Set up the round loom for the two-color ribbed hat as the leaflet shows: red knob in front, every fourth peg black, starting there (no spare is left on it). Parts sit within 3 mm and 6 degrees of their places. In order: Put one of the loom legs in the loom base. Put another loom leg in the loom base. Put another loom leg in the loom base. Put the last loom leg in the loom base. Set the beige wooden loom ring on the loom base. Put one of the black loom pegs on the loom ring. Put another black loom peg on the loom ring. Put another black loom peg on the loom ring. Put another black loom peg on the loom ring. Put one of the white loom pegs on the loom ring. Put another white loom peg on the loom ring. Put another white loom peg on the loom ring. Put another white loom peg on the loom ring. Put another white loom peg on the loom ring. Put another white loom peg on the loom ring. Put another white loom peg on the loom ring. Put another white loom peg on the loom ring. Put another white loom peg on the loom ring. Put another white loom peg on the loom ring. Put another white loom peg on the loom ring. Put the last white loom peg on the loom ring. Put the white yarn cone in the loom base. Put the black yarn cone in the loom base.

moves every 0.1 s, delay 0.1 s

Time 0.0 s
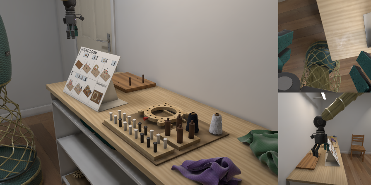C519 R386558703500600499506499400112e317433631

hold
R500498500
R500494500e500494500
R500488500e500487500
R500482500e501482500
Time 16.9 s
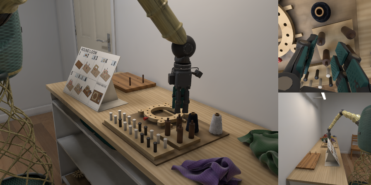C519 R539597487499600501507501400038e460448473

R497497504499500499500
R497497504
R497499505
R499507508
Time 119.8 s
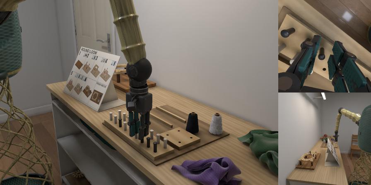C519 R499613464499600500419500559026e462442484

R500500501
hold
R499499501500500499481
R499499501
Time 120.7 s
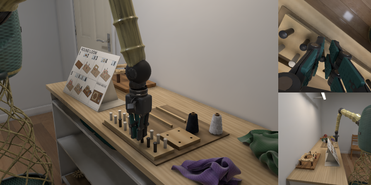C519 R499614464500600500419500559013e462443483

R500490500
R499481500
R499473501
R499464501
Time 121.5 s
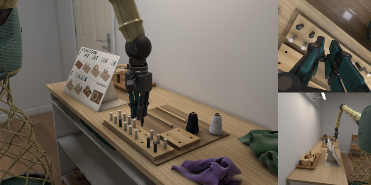C519 R499591464500600500419500559013e452425488

R497460533500497501500
R497474543500496501500
R497488551500495501500
R496497554500495500500e498492532
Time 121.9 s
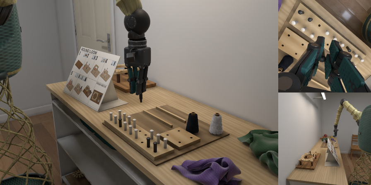C519 R498573477500600500417500556013e444412501

R496500555500495500500e498494530
R495500555501495500500e499495530
R495499555501495500500e499496532
R495499555501496500500e498497533
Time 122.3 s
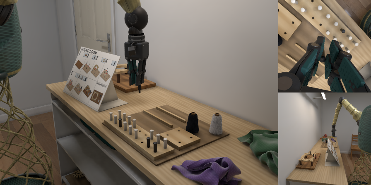C519 R497573500500600499413500549013e444409516

R496500555501496500500e497498533
R496500555501495500500e496499533
R495500555500495500500e496500533
R495500555500495500500e495500533
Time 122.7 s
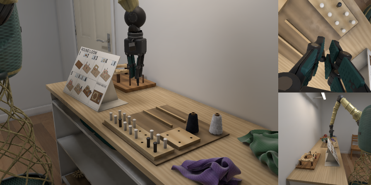C519 R495573524500600500410500543013e443408533

R496500555501495500500e494501534
R496500554501495500500e493502533
R496500554501495500500
R496500555501495500500
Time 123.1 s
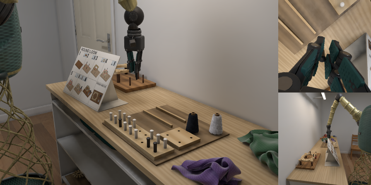C519 R494573549500600499407500536013e440408549

R496500555501495500500
R496500555501496500500
R496500554500496500500
R496500554500495500500
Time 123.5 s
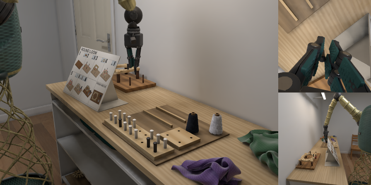C519 R492574573500600500404500529013e436410565

R496500555501495500500e490506528
R495500555501495500500e491507526
R496500554501495500500
R496500554501495500500
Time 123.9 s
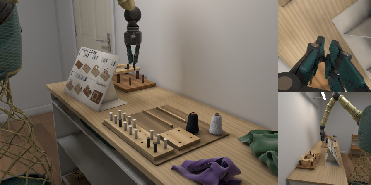C519 R491574597499600499402500522013e431414580

R496500555501496500500
R496500555500496499500
R496500554500495499500
R495501554501495500500
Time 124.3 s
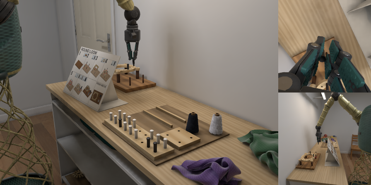C519 R489574621500600499401500515013e425419594

R496500554501495500500e492514522
R496500554501495500500e493516521
R496500554501495500500e493517521
R496501554500495500500e500517515
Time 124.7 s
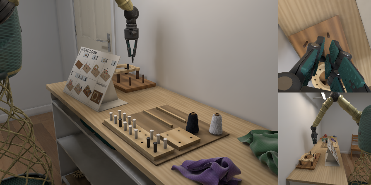C519 R488574645500600499400500508013e420425606

R496501555500495500500e508517509
R497501554501496500500e508518509
R496500554501496500500e508520510
R496503553501495499500e508524512
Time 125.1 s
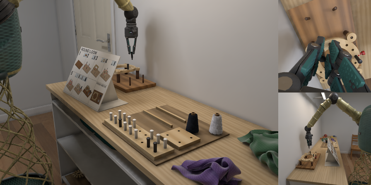C519 R486575669499600499400499500013e421434612

R496507552501495499500e505528515
R496512542501496500500e509528512
R498516526e511523506
R500513511501499500500
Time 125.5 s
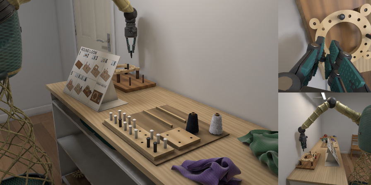C519 R485578691500600499400500494013e425446618

R500507502
hold
hold
hold
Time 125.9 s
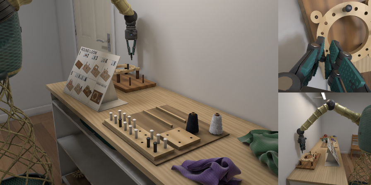C519 R485581694500600500400500493013e427450619

hold
hold
R500499499
R501500499
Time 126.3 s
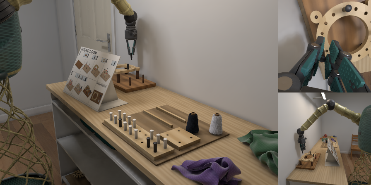C519 R485581694500600500400500493013e427450619

hold
hold
hold
R498510500
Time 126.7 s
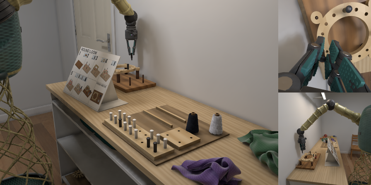C519 R485581693500600500400500493013e427450619

R497520500
R498523500
R500519500
R500514500
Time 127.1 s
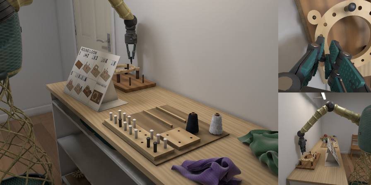C519 R484589694500600499400500493013e427454621

R499510500
R500508500
R500508500
R499505500
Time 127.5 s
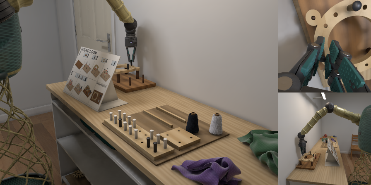C519 R484594693500600500400500493013e428457622

hold
hold
R499501500500500500510
R500501500500500500507
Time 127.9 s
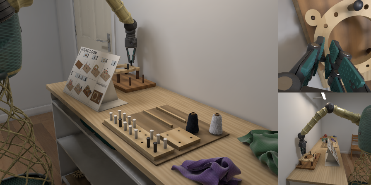C519 R484595694500600500400500493013e428458622

hold
hold
R499498500
R500490499
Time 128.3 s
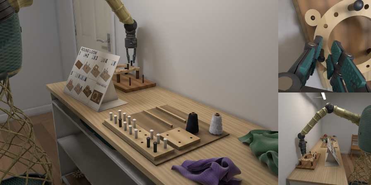C519 R484595693500600500400500493020e428458622

R501481497
R507480483500502500500e504480487
R514484468500504500506e511478480
R519493457500506500500
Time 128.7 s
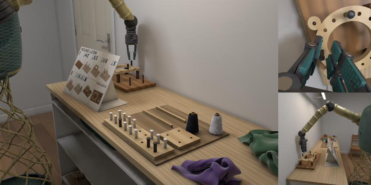C519 R486588688500600500400500495020e428452619

R519501452500506500500
R517505451500506501500
R515505450500506501500
R514505449499507500500
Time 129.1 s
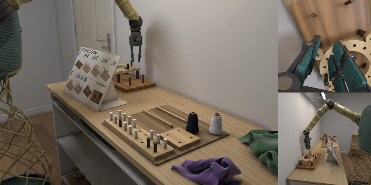C519 R494588668500600501400500504026e434445609

R512504449499507500500e513487477
R510504449499506500500e514488475
R508505448500506500500e513489476
R506505448500507500500e511489476
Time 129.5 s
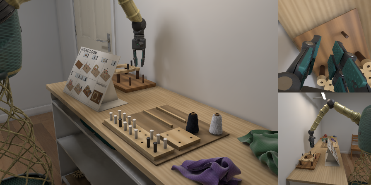C519 R499591645500600500401500514026e440439599

R505504448499507500500e511490476
R503505447499507500500
R503505447500507500500
R501505448500506500500
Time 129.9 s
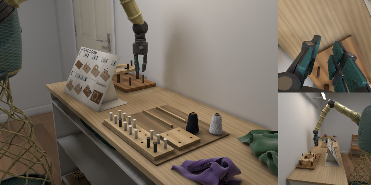C519 R501593622500600500403500524026e445434587

R500505447499506500500
R499504448499507500500
R499504448499507500500e512494471
R498505448499507500500e513495469
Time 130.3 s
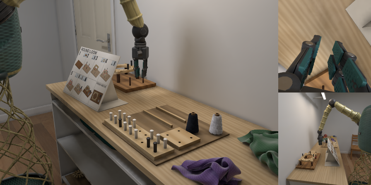C519 R500595598500600500406500534026e450431576

R498506447500507500500e511496470
R497505447500506500500e510497470
R496504448499507500500e509497469
R495504448499507500500e509498469
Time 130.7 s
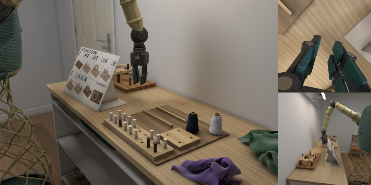C519 R499597575500600501410500543026e455429561

R495505448500506500500e508499468
R493505448500507500500e508499467
R491505448499507501500e507499466
R490505449499506500500
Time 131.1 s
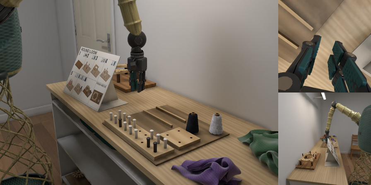C519 R496600552500600501415500553026e459428546

R488505449499506500500
R487504449500507500500
R485505450500507500500
R484505451499506500500
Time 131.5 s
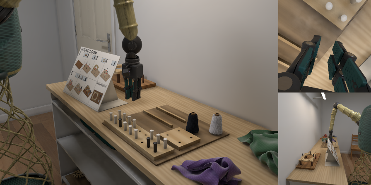C519 R491602530500600501421499561026e461428529

R481505451499506500500
R480504453499506500500
R478504455499506500500
R480504462500505500500
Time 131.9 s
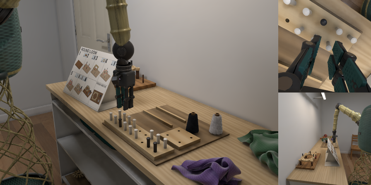C519 R483604508500600500427500568026e460428512

R484506471500504500500
R490508482499503500500
R494508492
R498505497
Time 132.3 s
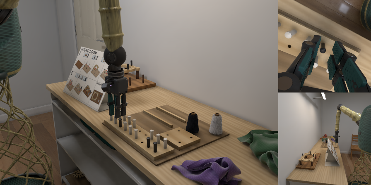C519 R477607497500600501430500572026e459430500

hold
hold
hold
hold
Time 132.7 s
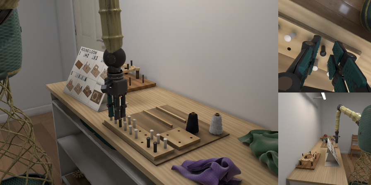C519 R476608497500600500430500572026e460431500

hold
R499500501
R499499502
hold
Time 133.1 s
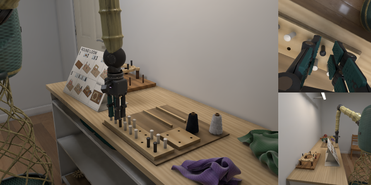C519 R476608497500600500430500572026e460431500

hold
R499500500
hold
R499503500
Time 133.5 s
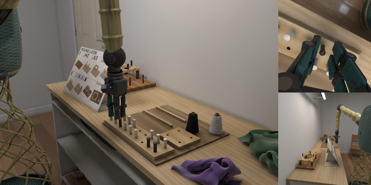C519 R476608497500600500430500572026e460431500

R499508500
R499512500
R500512500
R500508500500500500500
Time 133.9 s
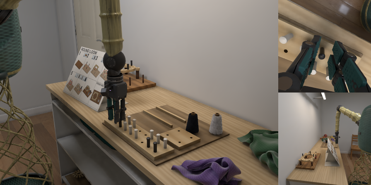C519 R476612497500600500430500572026e462434500

R499503501
R499500501
hold
R500499500500500500481
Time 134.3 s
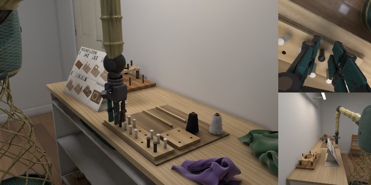C519 R476614497500600500430500572026e464437500

hold
hold
hold
hold
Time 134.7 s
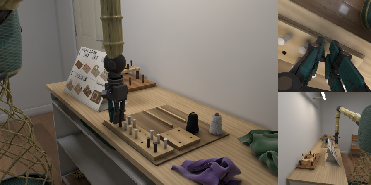C519 R476614497500600500430500572013e463437499

R499493500
R500486500
R500477501
R499469501
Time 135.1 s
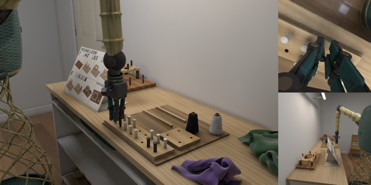C519 R476610497500600500430500572013e462434500

R499458501e473463503
R499449501e465456504
R499445500
R500444501
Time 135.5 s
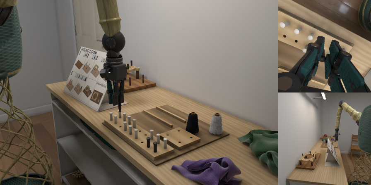C519 R476590497500600500430500572013e450418501

R502444504
R503447509500499501500
R508457522500497501500
R513470536500495501500e482484525
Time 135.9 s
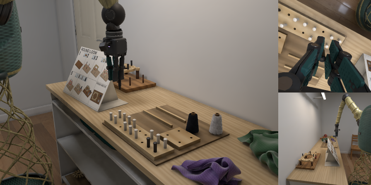C519 R477567500500600500430500571013e432400506

R517486547500493501500e497495528
R517499552500492500500e507503529
R515505553500492500500
R512505554501492500500
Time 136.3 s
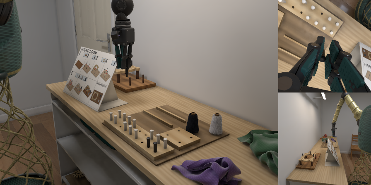C519 R484562520499600499422500563013e429397520

R509504555501493499500
R507504556501492499500
R505504556501492500500
R504504556501492500500e505507526
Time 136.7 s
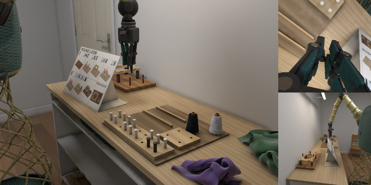C519 R488564544500600499416500554013e433400535

R502505556501492500500e504507525
R500505555501492500500e502508529
R498505556501492500500
R498504556501491499500
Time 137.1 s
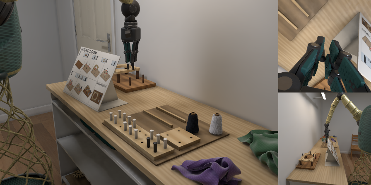C519 R489566568499600499410500543013e434403550

R497504555501491499500
R496505555501492500500
R495505555501492500500e498510528
R494505555501492500500e498511526
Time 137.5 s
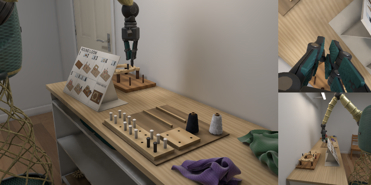C519 R488568592500600499405500531013e432407565

R494504556501492500500e497512528
R494505555501492500500e496513529
R494504555501492500500e495513528
R493505555501492500500e495514528
